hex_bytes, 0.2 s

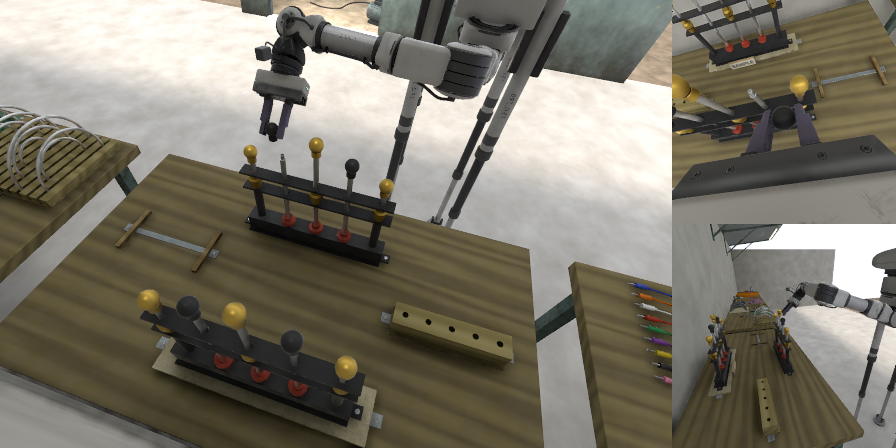R -119 454 621, -21 70 -69, -96 0 29, 29. Base. Camera 1556, 4 78 62, 100 -5 0

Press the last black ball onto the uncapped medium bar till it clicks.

8F56E4746800800800FCB800800800
